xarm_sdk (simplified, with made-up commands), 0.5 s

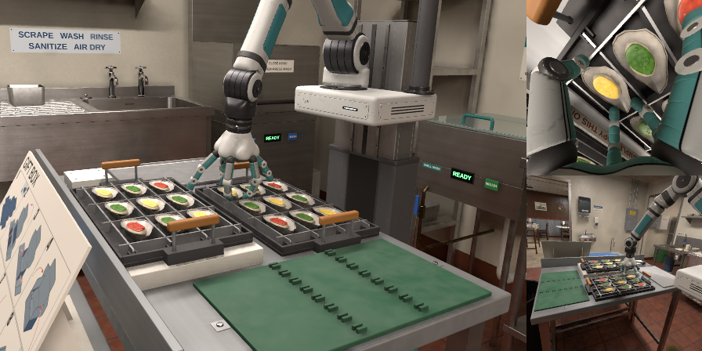R 549 132 27, 1 -10 -99, 23 97 -9, 73, tips 0 -68 147, 111 -36 129, 21 29 147, -17 24 147, -96 -31 141. Base. Camera 1187 1079 377, -59 -77 -26, -80 60 3
arm.set_servo_cartesian([549.1, 131.9, 26.8, -174.6, 2.1, 166.7])
arm.set_gripper_position(391)
arm.move_thumb(0.0, -67.9, 147.2)
arm.move_index(111.2, -36.4, 129.5)
arm.move_middle(21.0, 28.8, 147.1)
arm.move_ring(-17.3, 24.0, 147.1)
arm.move_little(-96.3, -31.1, 141.1)
base.move(0.0, 0.0, 0.0)

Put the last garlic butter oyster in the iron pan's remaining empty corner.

arm.set_servo_cartesian([548.4, 130.8, 47.4, -174.6, 2.1, 166.7])
arm.set_gripper_position(396)
arm.move_thumb(0.0, -68.1, 147.1)
arm.move_index(111.5, -36.6, 129.1)
arm.move_middle(21.2, 29.4, 146.5)
arm.move_ring(-18.4, 25.1, 147.0)
arm.move_little(-96.6, -31.1, 140.9)
base.move(0.0, 0.1, 0.0)
